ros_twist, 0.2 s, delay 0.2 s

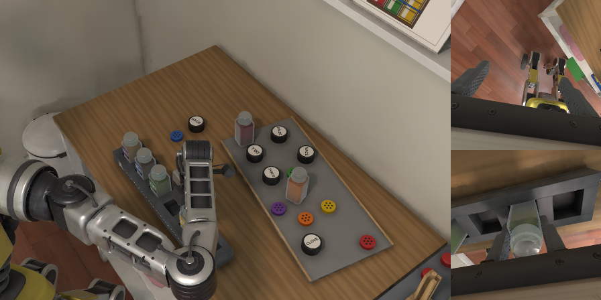R 217 -399 899, -11 8 -99, -59 -81 0, 43. L 348 249 1169, 0 0 -100, 0 -100 0, 110. Base. Camera -479 -719 1973, 64 21 -74, 31 -95 0

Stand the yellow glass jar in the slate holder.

right_twist: {linear: {x: 0.000, y: 0.000, z: 0.000}, angular: {x: 0.00, y: 0.00, z: 0.00}}
right_gripper: {position: 0.057}
left_twist: {linear: {x: 0.000, y: 0.000, z: 0.000}, angular: {x: 0.00, y: 0.00, z: 0.00}}
left_gripper: {position: 0.110}
cmd_vel: {linear: {x: 0.000, y: 0.000}, angular: {z: 0.00}}
